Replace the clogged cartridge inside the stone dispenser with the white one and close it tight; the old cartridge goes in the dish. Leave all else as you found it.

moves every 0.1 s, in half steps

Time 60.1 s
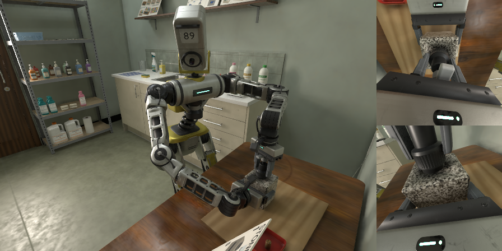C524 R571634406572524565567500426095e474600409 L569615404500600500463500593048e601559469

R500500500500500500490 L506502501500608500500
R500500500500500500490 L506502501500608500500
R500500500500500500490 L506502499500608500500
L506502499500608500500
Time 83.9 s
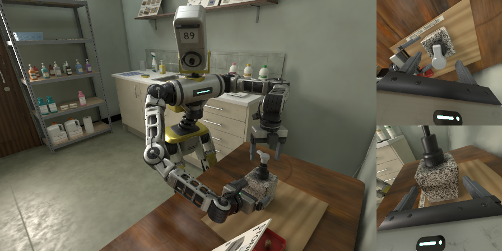C524 R559629395572524565567500426110e469597406 L570599405500600500600500502084e602551469

R448450453 L505426509502492500500
R453436458 L509444521500482500500
R455428458 L518462535500472500500
R466440467 L523472541500466500500
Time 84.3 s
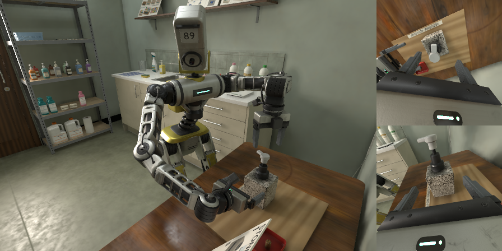C524 R549616386572524565567500426110e461591402 L572588410500600500598500518084e604545472

R482470486 L523478543500464500500
L523480543500464500500
L523480543500464502500
L518484533500472502500
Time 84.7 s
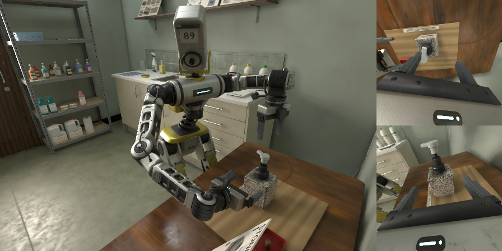C524 R548614385572524565567500426110e459589401 L577584419499600499590501543084e612543480

L510492517
hold
hold
hold
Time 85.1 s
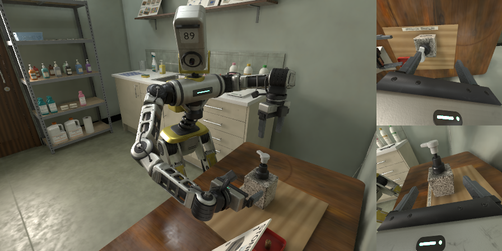C524 R548614385572524565567500426110e459589401 L578583420499600500589501545084e613543482

hold
hold
hold
hold
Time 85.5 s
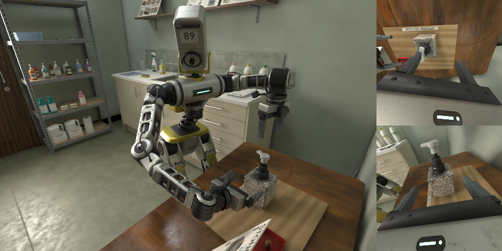C524 R548614385572524565567500426110e460589401 L578583420499600500589501545084e613543482

done
